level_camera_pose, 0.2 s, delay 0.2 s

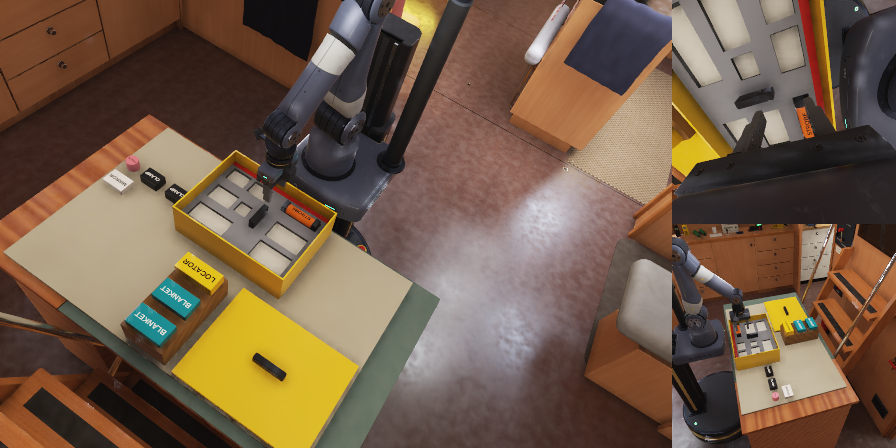R 35 1018 792, 1 100 0, 53 0 85, 55. Base. Camera 1191, 16 81 56, 98 -19 0
R509754448501600500553500585055 B500500500

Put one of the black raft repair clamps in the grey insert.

R485754453500600500553500585055
